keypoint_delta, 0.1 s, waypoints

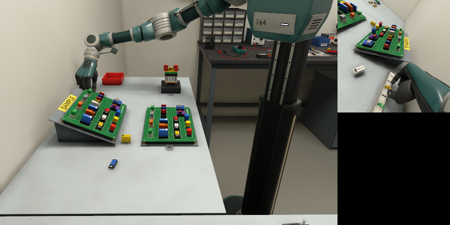R -335 408 1041, 0 100 0, -19 0 -98, 7, tips 15 31 124, 16 63 126, 7 44 75, -10 41 66, -21 39 59. Base. Camera 456, 0 44 90, 100 -1 0

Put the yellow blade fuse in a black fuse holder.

R501505499500500501500500501t500501500i500500500m500500499r500500500l500500500 B500500500
